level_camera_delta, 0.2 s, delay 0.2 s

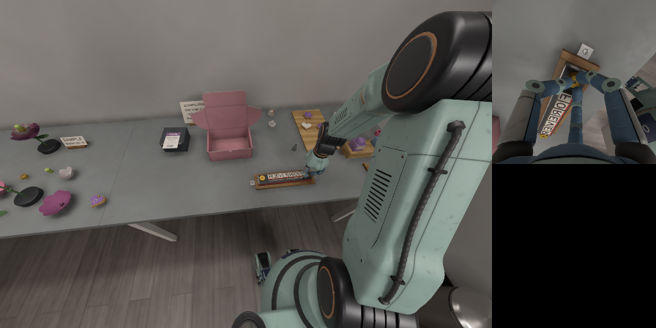R 286 649 373, 1 100 0, 3 0 -100, 11, tips 0 -11 144, 16 3 146, -8 11 144. Base. Head -6 57. Camera 700, 0 84 54, 100 0 0

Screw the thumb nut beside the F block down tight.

R501505500499483501501t500518490i468488479m523481481 B500500500
